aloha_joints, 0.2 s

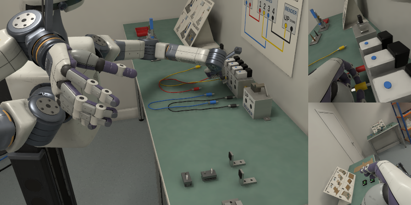R joints 53 124 3 138 76 -88 146, 343 -429 503, 94 -6 -35, -4 -100 7, 96, tips 15 -12 123, 21 106 124, 4 106 125, -13 107 122, -28 104 102. L joints 51 60 -55 92 28 -108 138, 550 527 30, 31 20 -93, 37 -92 -8, 2, tips 17 -34 106, 20 -58 108, 7 -45 62, -10 -43 56, -22 -42 51. Torso joints 655. Base. Camera 467 -868 734, -15 85 -50, 99 13 -7
[0.897, 1.051, -0.967, 1.614, 0.496, -1.882, 2.401, 0.03, 0.017, -0.034, 0.106, 0.020, -0.058, 0.108, 0.007, -0.045, 0.062, -0.010, -0.043, 0.056, -0.022, -0.042, 0.051, 0.920, 2.159, 0.057, 2.405, 1.328, -1.543, 2.541, 1.00, 0.015, -0.012, 0.123, 0.021, 0.106, 0.124, 0.004, 0.106, 0.125, -0.013, 0.107, 0.122, -0.028, 0.104, 0.102, 0.655, 0.000, 0.000, 0.000]

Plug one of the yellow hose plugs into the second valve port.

[0.909, 1.035, -0.968, 1.586, 0.488, -1.875, 2.386, 0.00, 0.020, -0.045, 0.100, 0.021, -0.046, 0.101, 0.007, -0.044, 0.063, -0.010, -0.043, 0.055, -0.021, -0.041, 0.052, 0.914, 2.160, 0.059, 2.404, 1.326, -1.542, 2.543, 1.00, 0.015, -0.012, 0.123, 0.021, 0.106, 0.124, 0.004, 0.106, 0.125, -0.013, 0.107, 0.122, -0.028, 0.104, 0.102, 0.655, 0.000, 0.000, 0.000]
